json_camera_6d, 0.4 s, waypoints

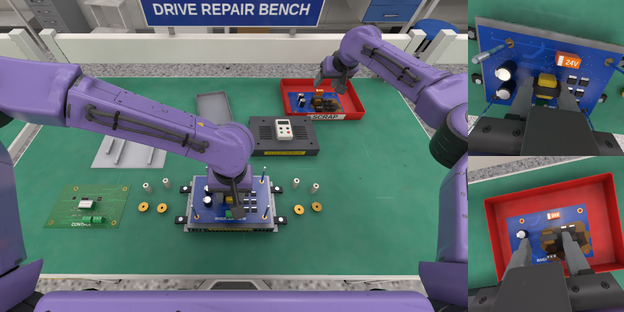R 320 -258 742, 0 13 99, 100 0 0, 50. L -8 103 538, 0 56 83, 100 0 0, 39. Base. Head 0 56. Camera 573, 0 -57 -82
{"right": {"position": [0.320, -0.258, 0.742], "rotation": [0.000, -0.992, 0.129, 1.000, 0.000, 0.000], "gripper": 0.050}, "left": {"position": [-0.008, 0.103, 0.538], "rotation": [0.005, -0.826, 0.563, 1.000, 0.003, -0.004], "gripper": 0.039}, "base": [0.000, 0.000, 0.000], "head": [0.000, 0.969]}

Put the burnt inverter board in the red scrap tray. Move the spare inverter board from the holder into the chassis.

{"right": {"position": [0.320, -0.256, 0.739], "rotation": [0.001, -0.991, 0.133, 1.000, 0.001, 0.000], "gripper": 0.050}, "left": {"position": [-0.009, 0.103, 0.538], "rotation": [0.005, -0.827, 0.562, 1.000, 0.002, -0.005], "gripper": 0.020}, "base": [0.000, 0.000, 0.000], "head": [-0.001, 0.969]}
